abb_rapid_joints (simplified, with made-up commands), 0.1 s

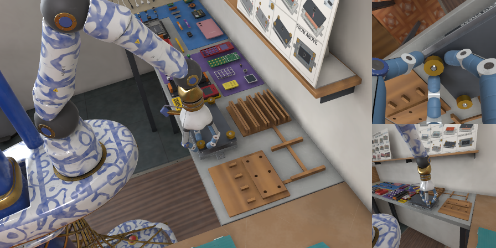R joints 41 22 27 127 -19 35 -19, 401 -103 904, -1 -1 -100, 94 34 -1, 31, tips 0 -23 146, 21 12 146, -21 12 146. Torso joints 542. Base. Camera 189 -841 1695, 18 72 -68, 91 -38 -17
MoveAbsJ [40.5,22.2,27.3,126.7,-18.6,35.1,-19.2], v10, fine, tool0;
g_MoveTo 31.4;
Set_thumb [0.0,-23.4,146.0];
Set_index [20.7,11.8,146.4];
Set_middle [-20.6,11.9,146.4];
Set_torso [541.9];
Set_base [0.0,0.0,0.0];

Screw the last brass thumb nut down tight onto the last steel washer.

MoveAbsJ [47.6,23.6,35.7,127.0,-24.6,36.0,-43.1], v400, fine, tool0;
g_MoveTo 31.0;
Set_thumb [0.0,-23.5,146.0];
Set_index [20.1,12.3,146.3];
Set_middle [-20.7,12.1,146.3];
Set_torso [541.0];
